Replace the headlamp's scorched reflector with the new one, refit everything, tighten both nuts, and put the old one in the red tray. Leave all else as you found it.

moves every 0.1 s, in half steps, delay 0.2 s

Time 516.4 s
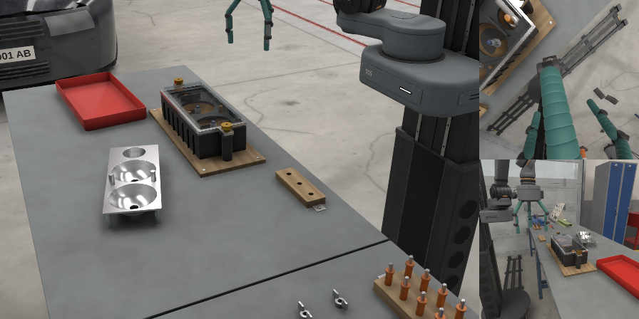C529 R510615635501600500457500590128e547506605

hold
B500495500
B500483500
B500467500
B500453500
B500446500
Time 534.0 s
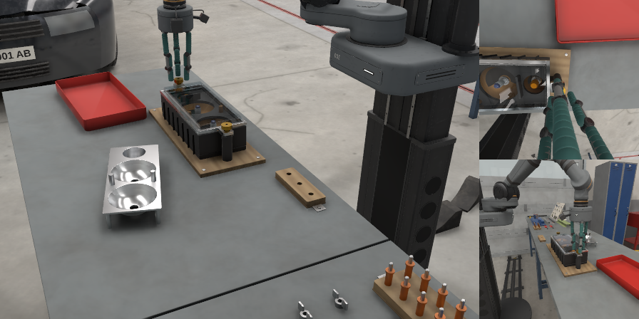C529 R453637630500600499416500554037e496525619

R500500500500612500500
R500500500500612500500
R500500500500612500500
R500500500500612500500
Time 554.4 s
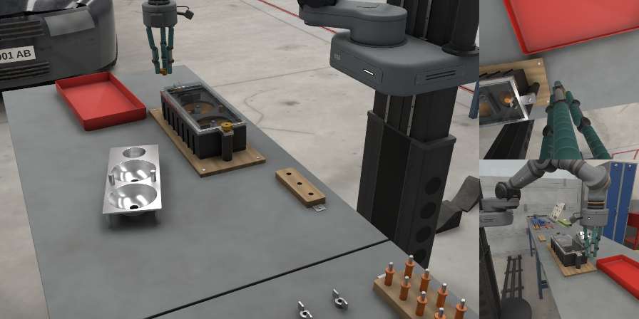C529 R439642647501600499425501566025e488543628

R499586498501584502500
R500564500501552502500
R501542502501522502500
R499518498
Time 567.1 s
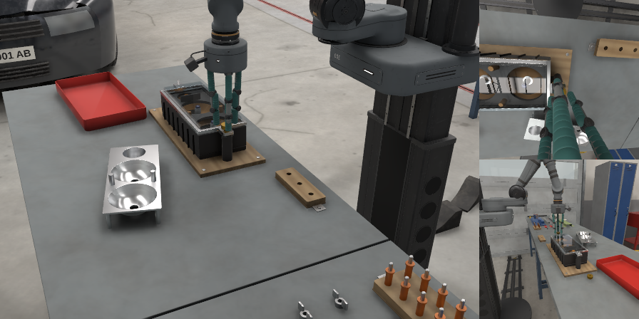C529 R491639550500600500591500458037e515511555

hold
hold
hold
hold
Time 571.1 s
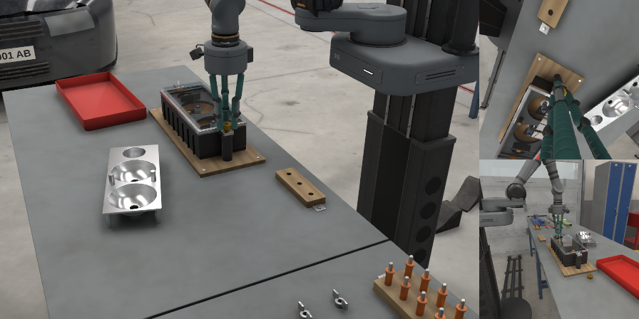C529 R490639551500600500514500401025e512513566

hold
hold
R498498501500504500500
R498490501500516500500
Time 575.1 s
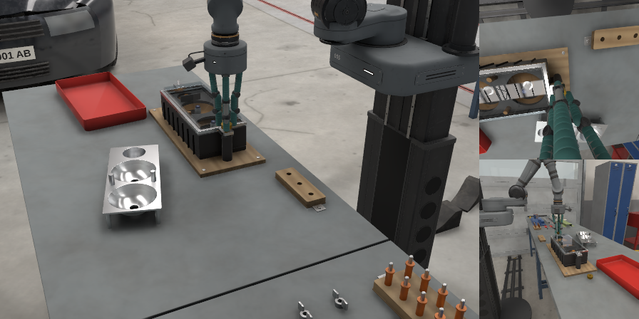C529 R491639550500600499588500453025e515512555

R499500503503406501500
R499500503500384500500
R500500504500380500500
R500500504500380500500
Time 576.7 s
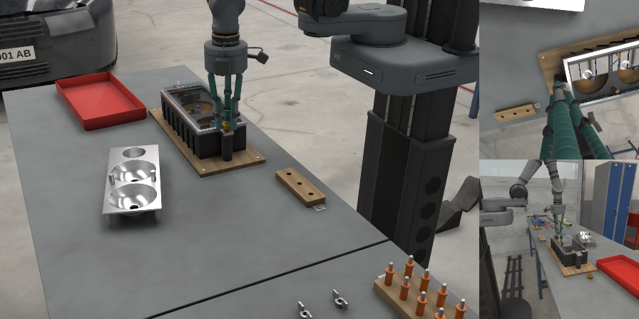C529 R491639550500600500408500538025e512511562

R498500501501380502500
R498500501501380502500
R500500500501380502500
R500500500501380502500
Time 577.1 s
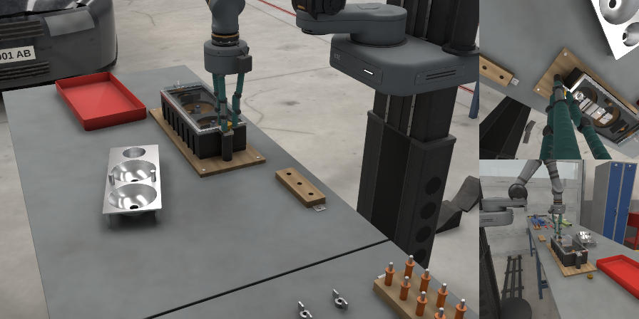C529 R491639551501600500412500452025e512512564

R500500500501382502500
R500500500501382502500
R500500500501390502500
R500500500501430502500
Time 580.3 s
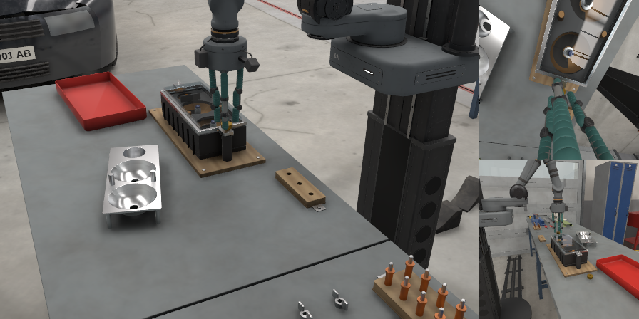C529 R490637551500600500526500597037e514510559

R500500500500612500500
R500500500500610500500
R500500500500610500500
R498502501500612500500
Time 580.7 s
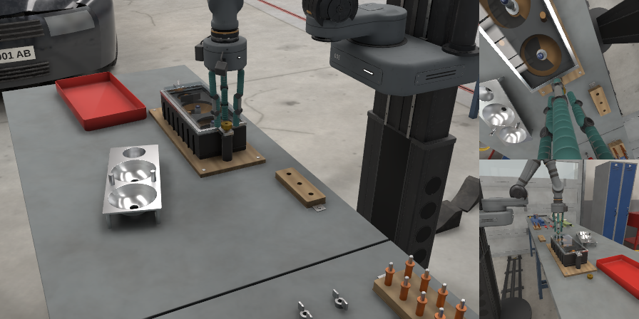C529 R490637550500600500584500554037e515510558

R500506500500612500500
R500508500500596500500
R500508500500566500500
R500508500500536500480
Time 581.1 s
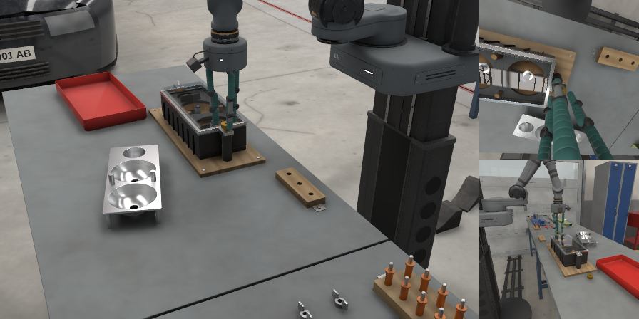C529 R490638550500600499595500468037e516511556

hold
R500500500
hold
hold
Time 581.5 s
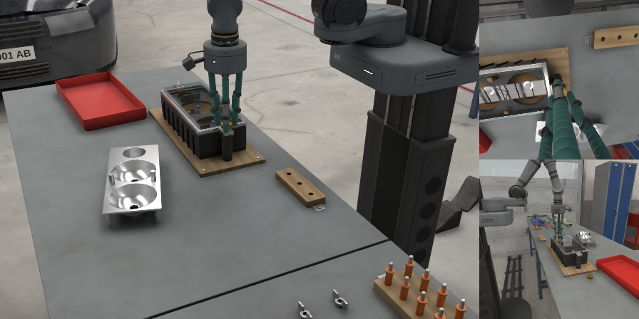C529 R490639550500600499588500453028e515512555

hold
hold
hold
R497500503501474502500
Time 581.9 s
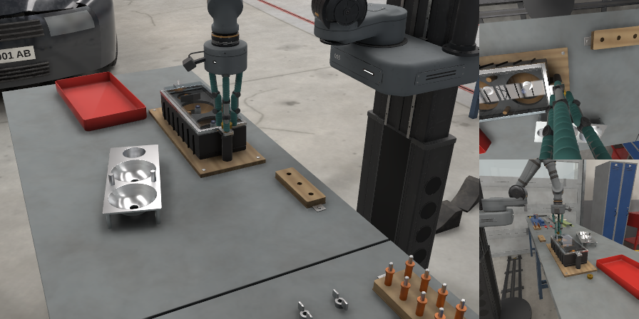C529 R491639550500600499588499453025e515512555

R497500503503426501500
R497500503503392501500
R497500503501382502500
R497498503501380502500
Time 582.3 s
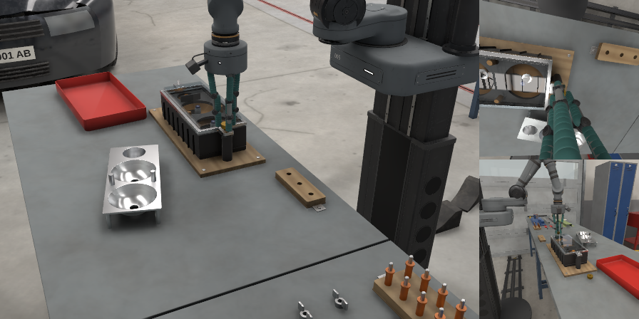C529 R491639550500600500600500497025e515511555

R497498503501380502500
R497498503501378502500
R497500503501378502500
R497500503501380502500
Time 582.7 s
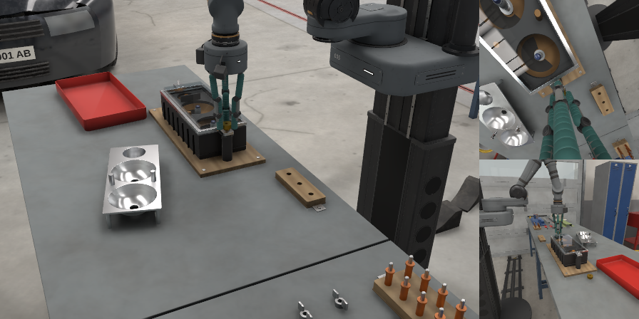C529 R491639550500600500565500576025e513511557

R496500501501380502500
R496500501501380502500
R496498501501380502500
R496498501501380502500
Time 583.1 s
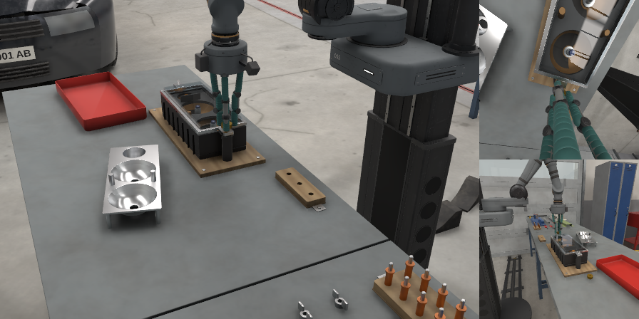C529 R491639550501600500482500598025e512511559

R498498501501378502500
R498498501501378502500
R498498501499380503500
R498498501499382503500
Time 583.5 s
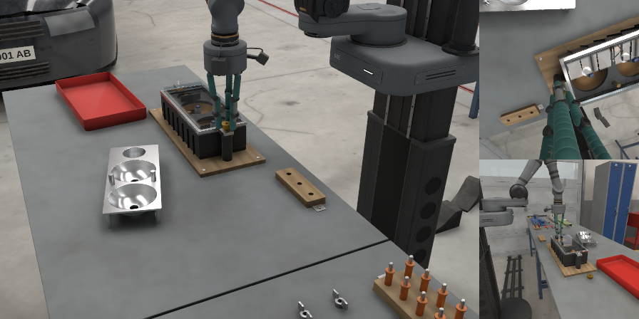C529 R491639550501600500412501547025e512511561

R498498501501382502500
R500498500501382502500
R500498500501382502500
R500498500501380502500
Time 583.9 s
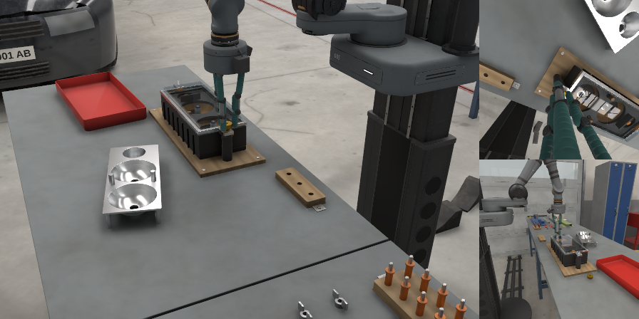C529 R490639550501600500404501472025e512511563

R500498500501380502500
R500498500501382502500
R500498500499382503500
R501498502499408503500
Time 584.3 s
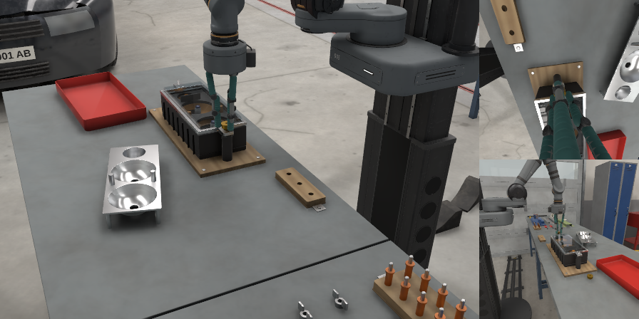C529 R490639550501600500472500404025e512512565

R501498502501456502500
hold
hold
hold
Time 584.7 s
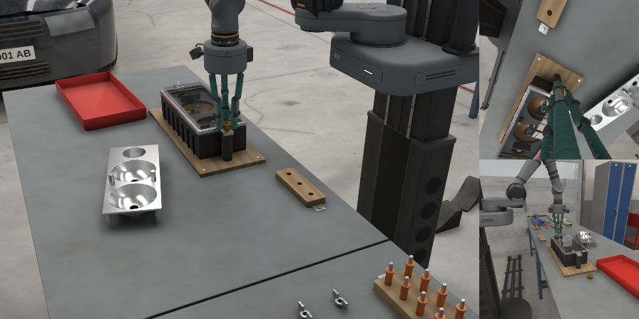C529 R490639550500600500513500401025e513512566

R501500502500500500500
hold
hold
R501500502500500500510
R501500502500500500505
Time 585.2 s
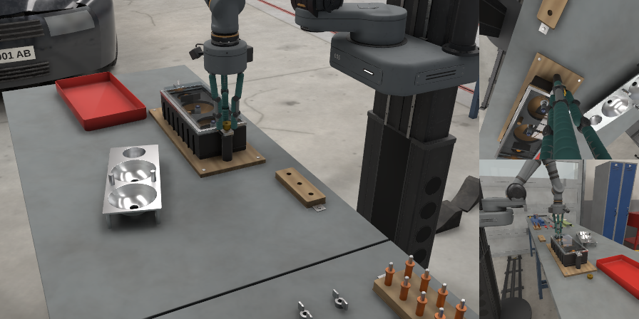C529 R490639550500600500514500401025e512512566

hold
hold
R499498498500504500500
R499492498500516500500
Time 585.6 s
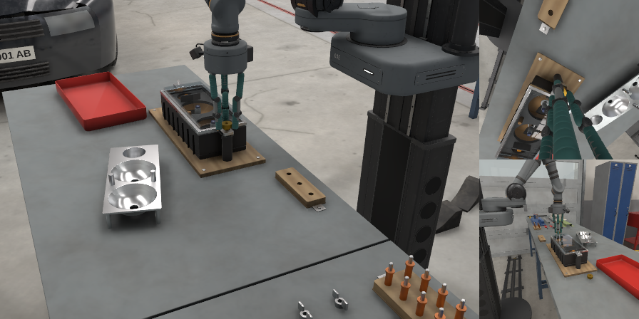C529 R490639551500600500514500401030e512512566

R499486498500534500503
R500490500500568500500
R500498500500596500507
R500500500500608500500
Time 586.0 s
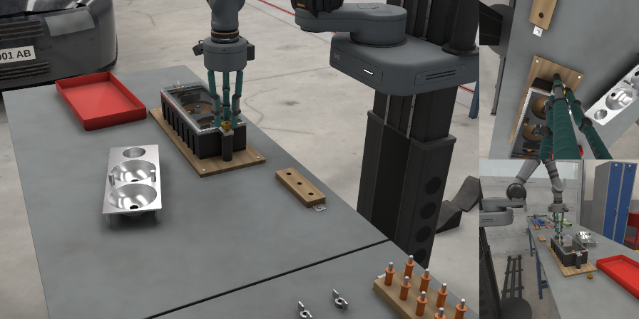C529 R490637550500600500485500401034e514511566

R500500500500612500500
R500500500500612500500
R500500500500612500500
R500500500500612500500
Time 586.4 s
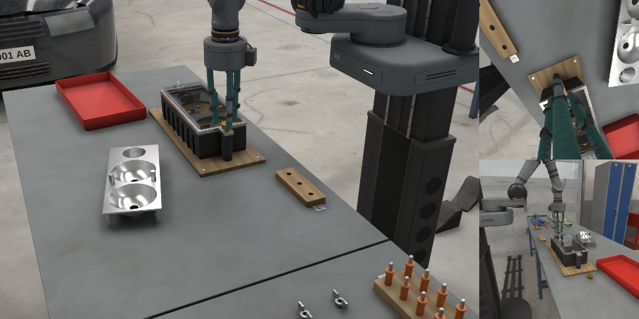C529 R490637550500600500417500444037e514510565

R500500500500612500500
R500500500498612501500
R500500500498612501500
R500500500499612498500
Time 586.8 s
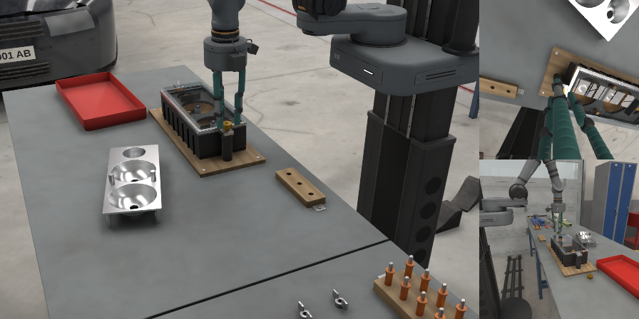C529 R490637550500600500403500525037e514510563

R500500500499612498500
R498500501500612500500
R500500500500612500500
R500500500500612500500
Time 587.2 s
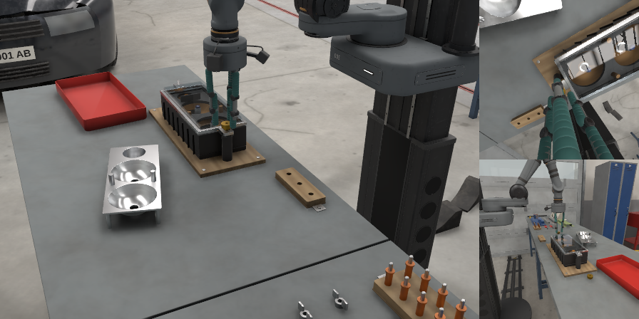C529 R490637550500600500454500589037e514510561

R500500500500610500500
R500500500500612500500
R500500500500612500500
R500500500500610500500
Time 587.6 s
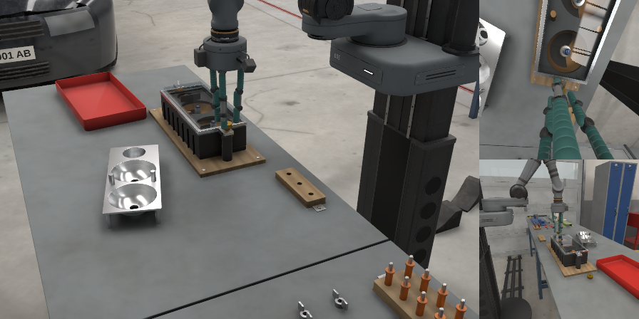C529 R490637550500600500536500593037e514509559

R500500500500612500500
R498500501500612500500
R498500501500612500500
R500504500500612500500
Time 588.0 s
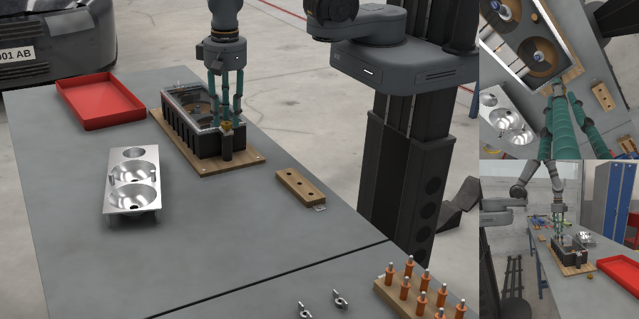C529 R490637550500600500593500536037e515510557

R502508499500606500500
R500508500500580500500
R500508500500550500479
R500504500500524500500
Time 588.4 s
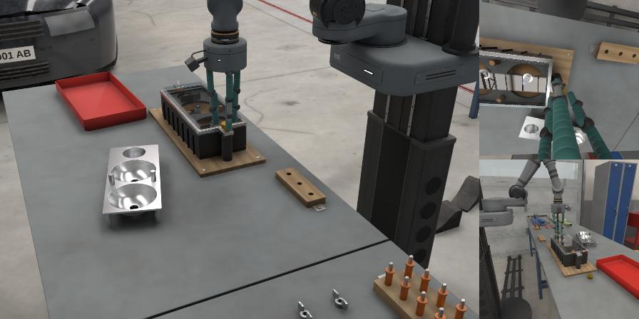C529 R490638550500600499593500463038e516511556

hold
R500500500
hold
hold
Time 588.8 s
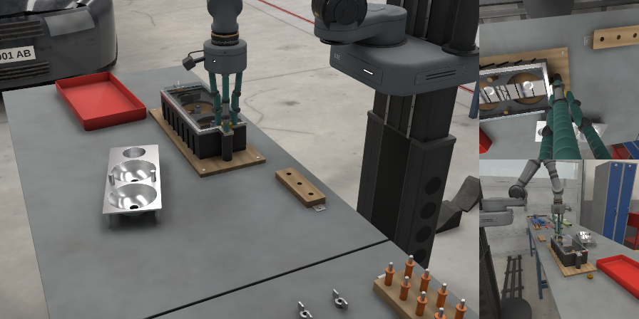C529 R491638550500600499588499453028e516511555

hold
hold
R496500501501490502500
R496500501501450502500
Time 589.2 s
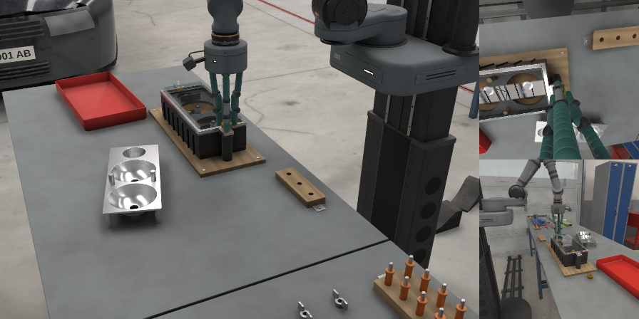C529 R491638550500600499588499453025e516511555

R496500501501406502500
R496500501501384502500
R496500501501380502500
R496500501501380502500
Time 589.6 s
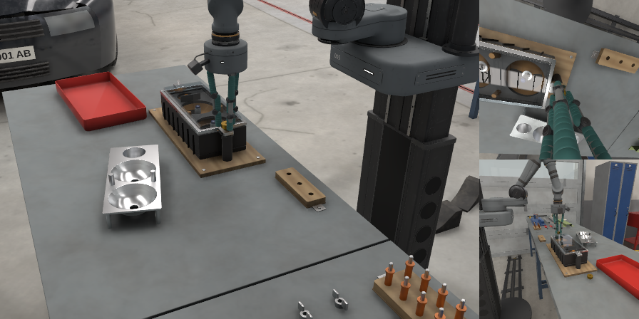C529 R491638550501600499600499508025e515511556

R496500501501380502500
R496500501501378502500
R496500501501378502500
R496500500501380502500
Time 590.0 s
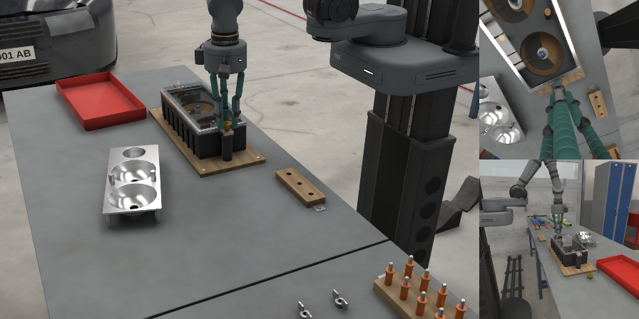C529 R491638550501600500566500576025e513511557

R497500499499380503500
R497500499499378503500
R497500499501378502500
R497500499501380502500
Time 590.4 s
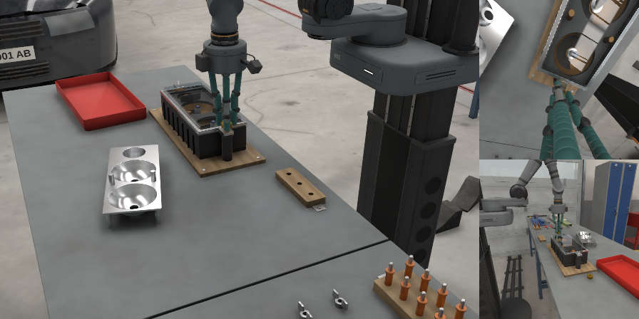C529 R491638550501600500471500596025e512511559

R497500499499382503500
R498500501499382503500
R500500500501382502500
R500500500501382502500
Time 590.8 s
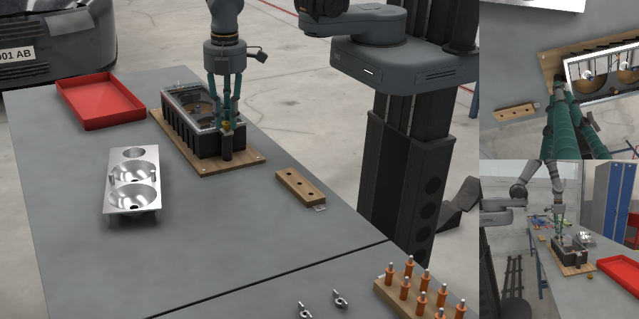C529 R490638550501600500407501537025e512511561

R500500500501382502500
R500500500501382502500
R500500500500382500500
R500498500500382500500
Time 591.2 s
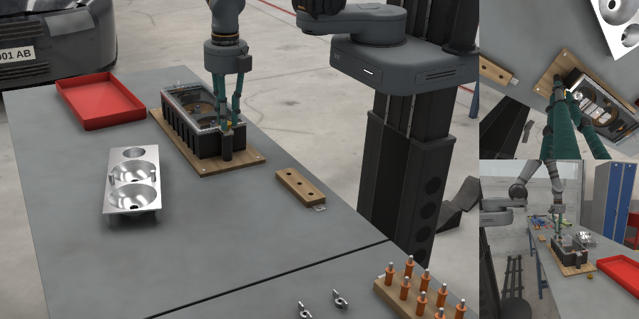C529 R490638550500600500408500461025e512511563

R500496500500382500500
R500494500500382500500
R500496500500390500500
R500498500500430500500
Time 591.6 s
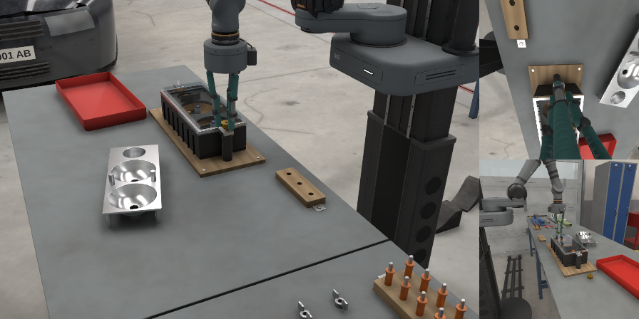C529 R490638550500600500482500402025e513511566

hold
hold
hold
R500480500
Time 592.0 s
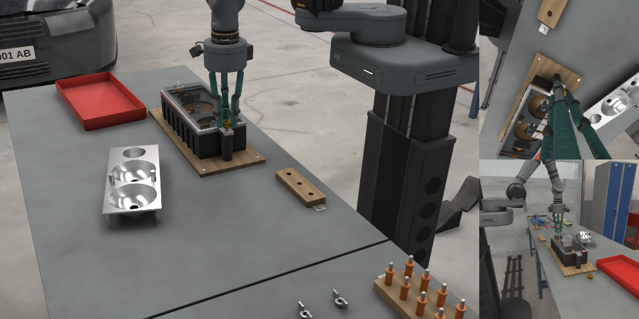C529 R490637550500600500513500401025e513512567

R503460497
R516458481
R534470464
R549492443
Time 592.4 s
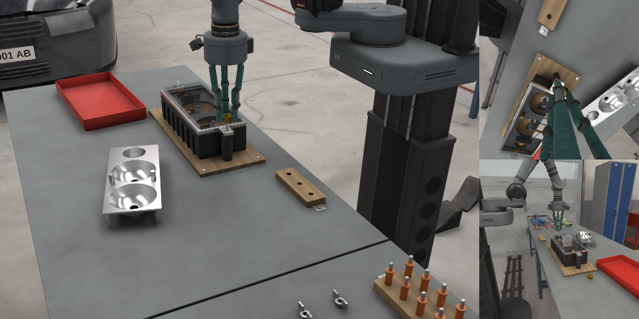C529 R492631549500600499513500401025e518508568

R558512432
R551544443
R535572461
R515596484
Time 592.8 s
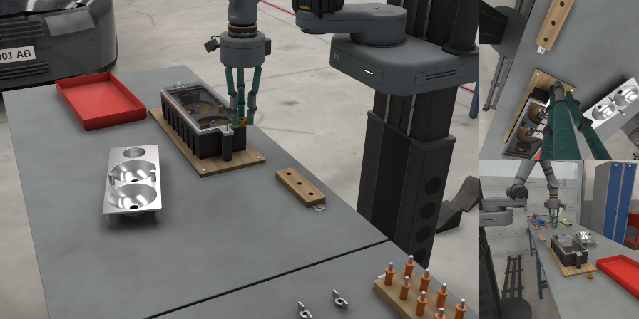C529 R501632537500600500513500401025e523507562

R502606495
R498596501
R499576503
R499552503
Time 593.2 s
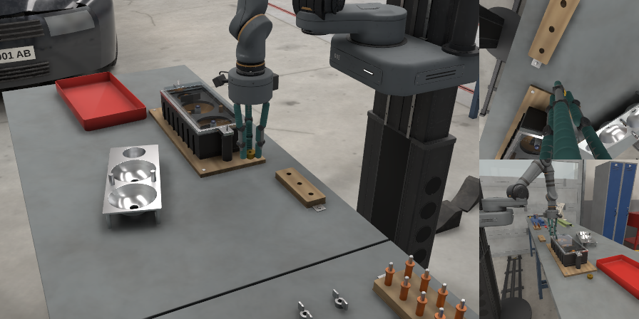C529 R505655534501600500513500401025e512523543

R499534503
R498518501
Re512508521
hold
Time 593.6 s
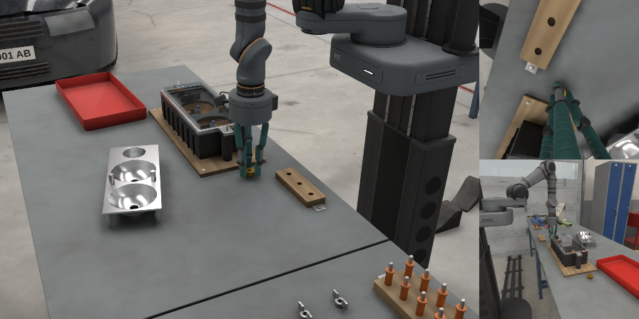C529 R505663534500600500513500401025e509530539

hold
hold
R500504500500500500510
R500504500500500500509
